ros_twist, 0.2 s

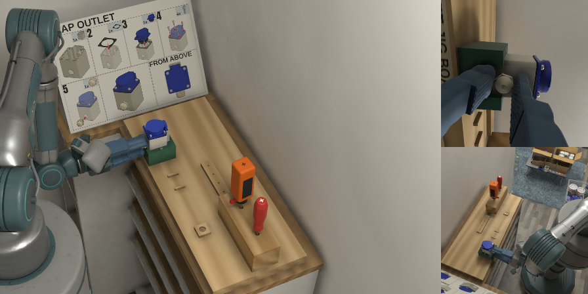R 461 217 90, 99 -16 -1, -3 -22 98, 24. Base. Camera -154 -936 1503, 41 54 -74, 82 -57 4

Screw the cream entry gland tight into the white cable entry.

twist: {linear: {x: 0.004, y: 0.027, z: -0.003}, angular: {x: -2.21, y: 0.34, z: 0.00}}
gripper: {position: 0.033}
cmd_vel: {linear: {x: 0.000, y: 0.000}, angular: {z: 0.00}}
